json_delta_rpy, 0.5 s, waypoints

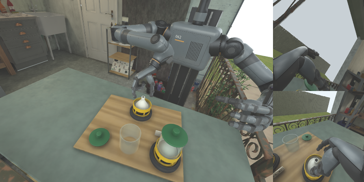R 538 -39 930, 28 33 -90, 63 -77 -9, 40, tips 17 8 124, 27 85 125, 6 43 72, -13 40 65. L 573 252 1072, 29 -96 -1, -88 -26 -39, 96, tips 17 13 122, 29 -106 124, 6 -107 125, -18 -107 121. Camera 947 170 1286, -69 -41 -60, -57 82 9

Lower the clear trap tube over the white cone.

{"right": {"position": {"x": 160.3, "y": 48.8, "z": -2.5}, "rotation": {"roll": -1.9, "pitch": -2.6, "yaw": 6.1}, "grip": 0.69, "thumb": {"thumb_x": 0.0, "thumb_y": -18.0, "thumb_z": -1.0}, "index": {"index_x": 1.6, "index_y": 17.8, "index_z": -0.2}, "middle": {"middle_x": 0.0, "middle_y": -0.1, "middle_z": 2.0}, "ring": {"ring_x": -0.2, "ring_y": 0.0, "ring_z": 1.8}}, "left": {"position": {"x": 0.1, "y": 0.1, "z": 0.0}}}
